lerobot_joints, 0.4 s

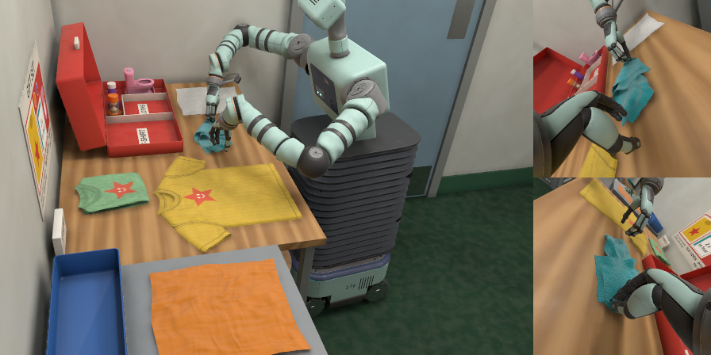R joints 67 80 -53 123 97 -58 21, 496 -182 806, 0 -1 -100, 58 82 -1, 0, tips 13 36 103, 18 47 105, 3 45 104. L joints 73 49 -44 105 104 -82 15, 536 58 827, -1 0 -100, -31 95 0, 41, tips 13 -13 104, 18 -66 105, 4 -66 106. Torso joints 121. Base. Camera 985 1469 1671, -34 -77 -55, -93 36 7
{"right_j1.pos": 67.5, "right_j2.pos": 79.9, "right_j3.pos": -53.0, "right_j4.pos": 123.0, "right_j5.pos": 96.7, "right_j6.pos": -57.5, "right_j7.pos": 20.7, "right_grip.pos": 0, "right_thumb_x.pos": 12.9, "right_thumb_y.pos": 36.4, "right_thumb_z.pos": 103.3, "right_index_x.pos": 17.7, "right_index_y.pos": 46.6, "right_index_z.pos": 105.2, "right_middle_x.pos": 3.5, "right_middle_y.pos": 44.7, "right_middle_z.pos": 104.1, "left_j1.pos": 73.1, "left_j2.pos": 49.1, "left_j3.pos": -43.7, "left_j4.pos": 105.0, "left_j5.pos": 104.0, "left_j6.pos": -82.4, "left_j7.pos": 14.7, "left_grip.pos": 51, "left_thumb_x.pos": 12.5, "left_thumb_y.pos": -12.6, "left_thumb_z.pos": 104.5, "left_index_x.pos": 17.6, "left_index_y.pos": -65.9, "left_index_z.pos": 105.5, "left_middle_x.pos": 3.6, "left_middle_y.pos": -66.4, "left_middle_z.pos": 105.7, "t1.pos": 120.5, "forward.pos": 0.0, "left.pos": 0.0, "turn_left.pos": 0.0}

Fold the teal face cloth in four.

{"right_j1.pos": 67.4, "right_j2.pos": 80.0, "right_j3.pos": -53.0, "right_j4.pos": 123.0, "right_j5.pos": 96.7, "right_j6.pos": -57.5, "right_j7.pos": 20.7, "right_grip.pos": 0, "right_thumb_x.pos": 14.1, "right_thumb_y.pos": 46.4, "right_thumb_z.pos": 99.3, "right_index_x.pos": 17.1, "right_index_y.pos": 37.8, "right_index_z.pos": 102.2, "right_middle_x.pos": 3.7, "right_middle_y.pos": 42.1, "right_middle_z.pos": 102.9, "left_j1.pos": 72.0, "left_j2.pos": 46.2, "left_j3.pos": -44.8, "left_j4.pos": 102.5, "left_j5.pos": 103.3, "left_j6.pos": -81.7, "left_j7.pos": 10.0, "left_grip.pos": 50, "left_thumb_x.pos": 12.4, "left_thumb_y.pos": -12.9, "left_thumb_z.pos": 104.5, "left_index_x.pos": 17.6, "left_index_y.pos": -66.5, "left_index_z.pos": 105.5, "left_middle_x.pos": 3.6, "left_middle_y.pos": -66.5, "left_middle_z.pos": 105.6, "t1.pos": 120.5, "forward.pos": 0.0, "left.pos": 0.0, "turn_left.pos": 0.0}
